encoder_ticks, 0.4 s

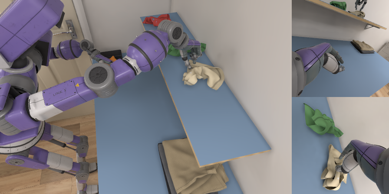R joints 122 0 -70 29 64 -66 -15, 743 -38 1160, 23 -28 -93, 80 60 1, 14, tips 15 27 124, 15 66 125, 6 44 75, -10 40 66. L joints -4 45 22 121 94 -58 10, 361 233 931, -8 -76 -65, -99 10 0, 8, tips 15 -35 125, 21 -58 126, 4 -58 125, -12 -59 121. Torso joints 452. Base. Camera 416 -625 1700, 13 64 -76, 97 -23 -3
3431,2048,1247,2379,2779,1301,1878,14,15,27,124,15,66,125,6,44,75,-10,40,66,2008,2561,2296,3427,3114,1391,2164,8,15,-35,125,21,-58,126,4,-58,125,-12,-59,121,452,0,0,2048

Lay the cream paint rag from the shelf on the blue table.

3414,2055,1210,2432,2732,1303,1895,14,15,27,124,15,67,125,6,44,74,-10,40,66,2008,2561,2296,3427,3114,1392,2164,8,15,-35,124,21,-58,126,4,-58,125,-12,-59,121,452,0,0,2048
